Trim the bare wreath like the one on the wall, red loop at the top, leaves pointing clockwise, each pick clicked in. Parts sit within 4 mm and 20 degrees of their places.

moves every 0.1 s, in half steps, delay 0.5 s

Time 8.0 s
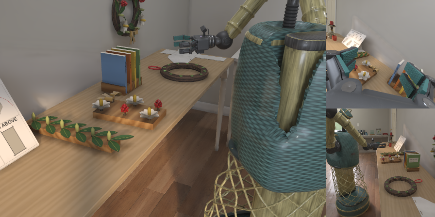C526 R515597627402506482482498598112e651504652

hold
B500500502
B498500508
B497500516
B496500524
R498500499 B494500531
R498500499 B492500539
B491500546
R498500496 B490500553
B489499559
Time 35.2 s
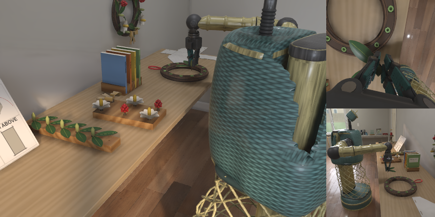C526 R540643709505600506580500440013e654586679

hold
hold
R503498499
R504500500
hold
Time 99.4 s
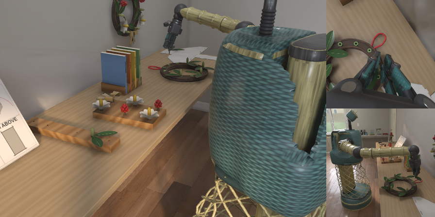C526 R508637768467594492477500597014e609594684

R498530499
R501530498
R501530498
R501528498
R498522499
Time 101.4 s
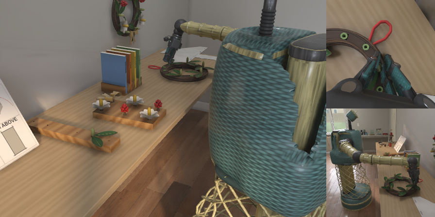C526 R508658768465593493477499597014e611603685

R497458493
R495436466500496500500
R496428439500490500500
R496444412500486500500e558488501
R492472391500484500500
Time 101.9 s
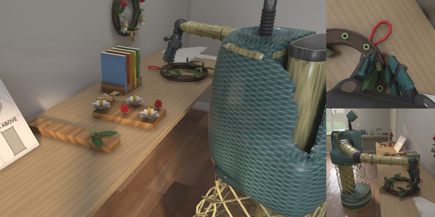C526 R508657768466594492477500597038e611602685

R490492380498482499500
R488498379498480499500
R486498378497480501500
R488500379497480501500
R487502381498480499500
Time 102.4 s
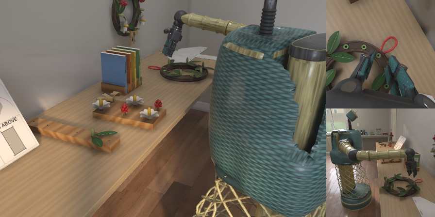C526 R507643754466594490470499595038e619598685

R484502382498480499500e517510499
R481500380497480501500
R481502380497480501500
R476500379498480499500
R474500380498480499500
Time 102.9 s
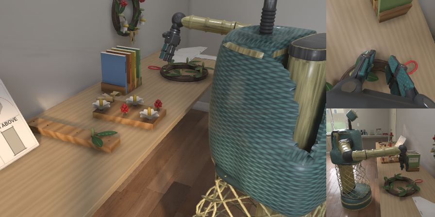C526 R504642719469594485453499588038e634597684

R473500382497480501500e479506503
R474500383497480501500e472508504
R473502384498480499500e465504504
R470500385500480500500e457500504
R467500383500480500500e451498503
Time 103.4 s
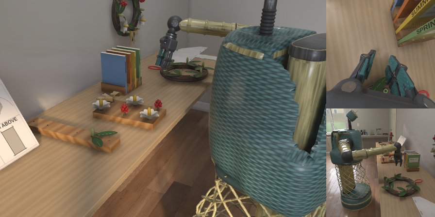C526 R498642687472594479437499578038e633598684

R468500386497480501500e444502503
R467500387497480501500e438504501
R465500386498480499500e432502500
R462500387500480500500e422496496
R461500389500480500500e419498494
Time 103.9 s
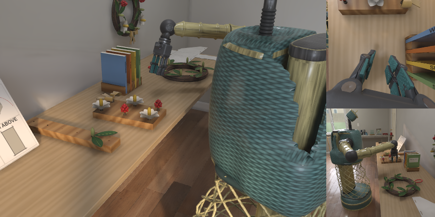C526 R490642655477594474424499565038e623598685

R461500389497480501500e416502490
R460500390497480501500e410504486
R457500391500480500500
R455498391500482500500
R454498393499482502500
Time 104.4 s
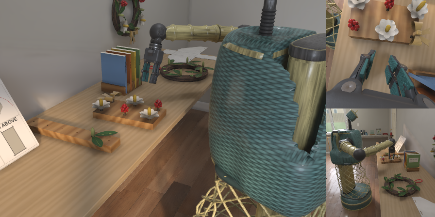C526 R480643625482594470413500550038e603598684

R454500393499480502500e400508468
R451500394499480502500
R448500394498480499500
R448500394500480500500
R447500396499480502500e402504446
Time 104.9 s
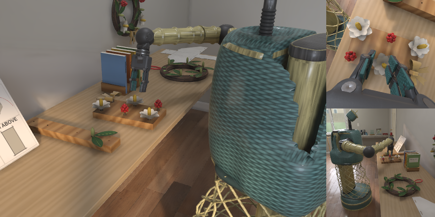C526 R468642595488594467406500533038e577597679

R446500398499482502500e403508440
R443500398499482502500
R440498399499480502500
R440500399500480500500
R439506401500482500500
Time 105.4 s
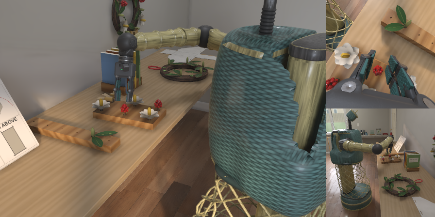C526 R454643566495593465401500515038e549597665

R441512406499482502500e422514418
R455522429499486502500
R473530457499492502500
R487518483
hold
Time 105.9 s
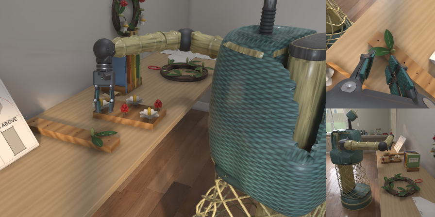C526 R438643538502593464400501496038e523597644

R499500502
hold
hold
hold
R503500502
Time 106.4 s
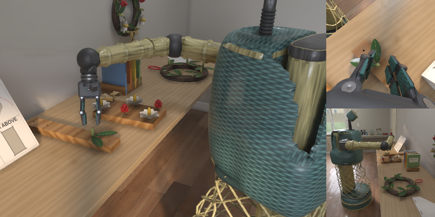C526 R431648527504593464401500489038e514601634

R502502504
hold
hold
hold
R499518497
R499536497503500499500
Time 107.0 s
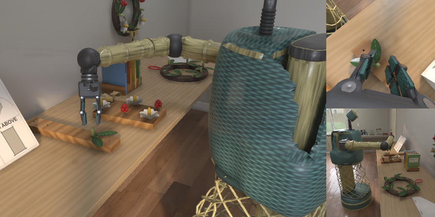C526 R432648528504593464401500489038e514601635

R499546497
R498542496
R499532497
R500518500502500501462
hold
hold
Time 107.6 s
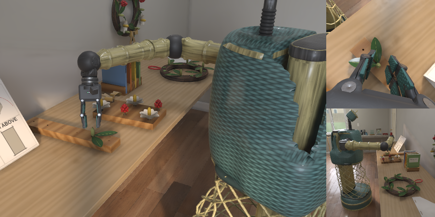C526 R431653528504593465401500489038e514603634

hold
R501498498
R501484498
R500466500
R502440501
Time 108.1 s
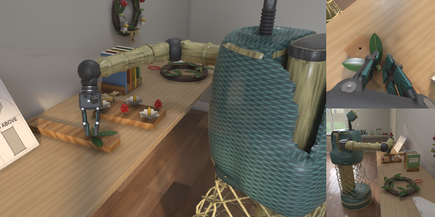C526 R431659527504594465401500489014e514605634

R507420507498504499500
R525414528500520500500e531458538
R547420553500538500500e557456567
R564446575500554500500
R573474588498562499500
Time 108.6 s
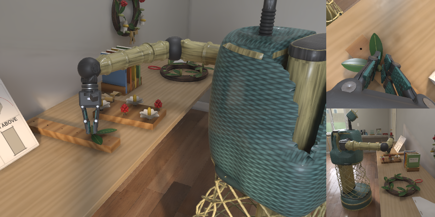C526 R431656527504594465401500489014e514603634

R574492593498566499500
R573498598498566499500e612478584
R570500600500566500500e613480575
R566502602501566498500e611476564
R565500604501568498500e610472554
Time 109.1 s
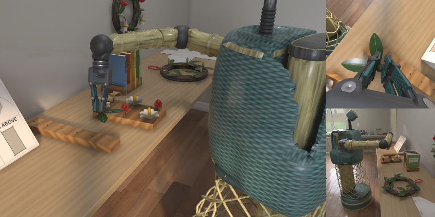C526 R442636540492594466402499521014e531590652

R562500605501568498500e610480550
R560500608500566500500
R555502608500566500500
R553500608501566498500e596486527
R552500610501568498500e591492521
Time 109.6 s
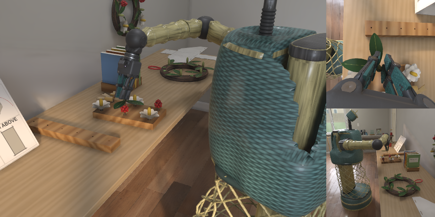C526 R461635567473593476433500575014e562583671

R548500612501568498500e588490517
R547500614503566499500e581492513
R543500612503566499500e572496510
R539500614501566498500e568496507
R537500618501566498500e559500504
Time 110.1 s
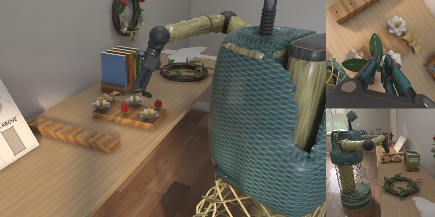C526 R477635597464593496490500599014e590580681

R537498618503566499500e553500502
R535498618503566499500e542500500
R532500619501568498500e533500500
R529500620501568498500e526502500
R525500619503566499500e519502500
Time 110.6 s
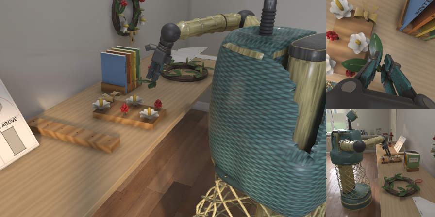C526 R490635628468593517550501587014e611579683

R524500621503564499500e510502499
R521500621501566498500e504502500
R516500621501566498500e494504501
R515500620501564498500
R510500620504564498500
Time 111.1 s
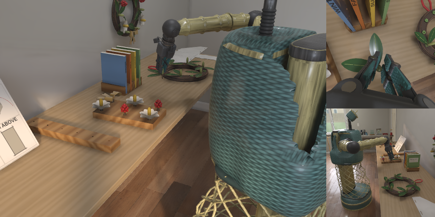C526 R499635660485593533591501541014e622580683

R507498620504564498500
R502498621503564499500
R502500621501564498500
R498500621501562498500e437508499
R493500616503560499500e432500495
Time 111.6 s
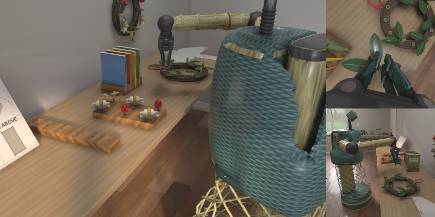C526 R505635693507593535598500481014e620580683

R494502593503548499500e436486493
R494500567503534499500e449484492
R495500535503518499500
hold
hold
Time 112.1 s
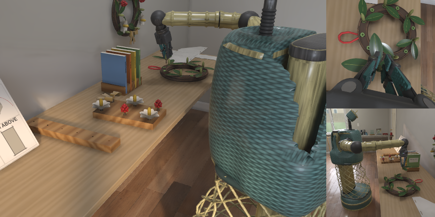C526 R506635726527593525570499429014e606581683

hold
hold
hold
hold
R498498496
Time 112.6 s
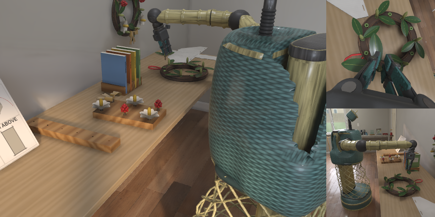C526 R506636739532593520553500415014e599579682

hold
hold
hold
R501524503
R501548503
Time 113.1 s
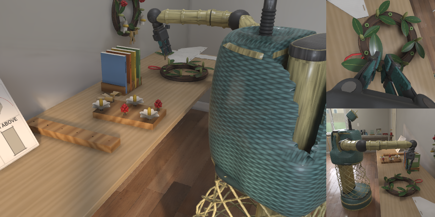C526 R505636738532593520553500415014e599579682

R501558503502500501500
R500554500
R501544498
R501534498
R500532500
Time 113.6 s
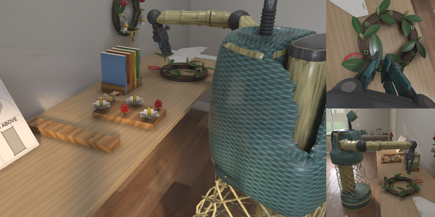C526 R505641739532593520553499415014e599581682

R498532499
R498530499
R499526497
R501522498
R500518500
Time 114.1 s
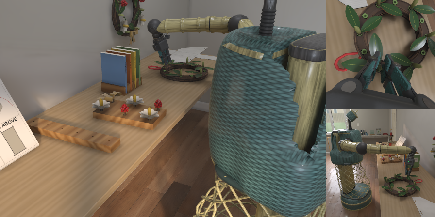C526 R506653739532593520553500415014e599586683

R500514500
hold
R500504500
R500494500
R500492500
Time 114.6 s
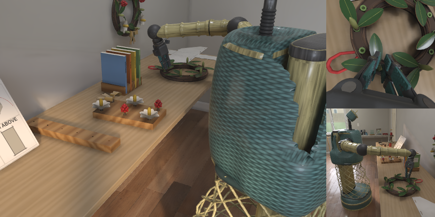C526 R506658739531593520553501415014e599588683

hold
hold
R501494498
hold
R501496498500500500524
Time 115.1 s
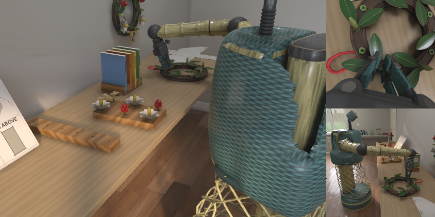C526 R505658739531593520553501415014e599588683

R501498498e502508501
hold
R498504499
R497498498
R497480498
R499460494
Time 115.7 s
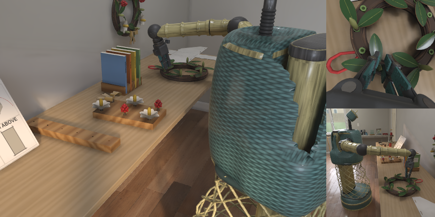C526 R506658739531593520553501415030e600588683

R502438478501494498500
R504428455501486498500
R502440428500480500500
R500466406498474499500
R499486396498470499500
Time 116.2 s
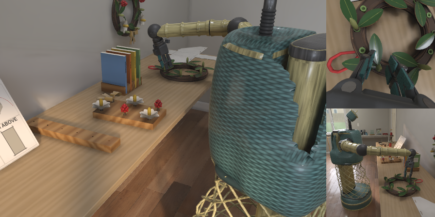C526 R505655739531593520553501415038e599587683

R494494393498468499500e532496501
R491500393498468499500e521500501
R487502393497466501500e512498500
R481502394497466501500e503496499
R479500395498468499500e491496499
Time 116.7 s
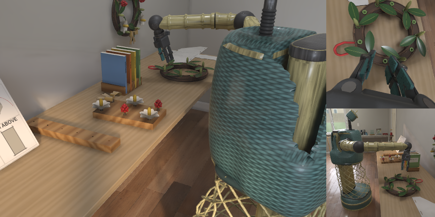C526 R506642724528593525565501424038e607580683

R474500394498466499500e482494498
R469500395498466499500e473492497
R463500397497466501500e464494497
R458502398497466501500e454496495
R454502400498466499500e449494494
